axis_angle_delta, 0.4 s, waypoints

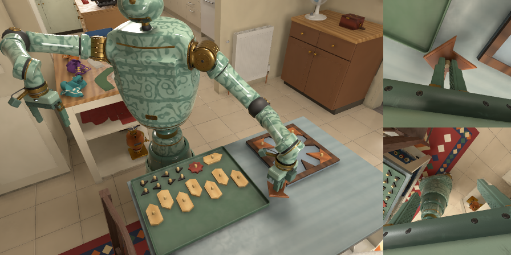R 424 -249 1120, 0 0 -100, 0 -100 0, 110. L 341 586 873, 1 -1 -100, -80 60 -1, 11. Base. Camera 998 463 1670, -74 -23 -63, -26 96 -5

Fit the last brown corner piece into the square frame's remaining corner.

right position: 0.0 0.0 0.0; rotation: -0.35 0.93 0.08 0.1
left position: -10.5 4.2 0.0; rotation: 0.00 0.02 1.00 26.0; gripper: 0.0
base: 0.0 0.0 0.0
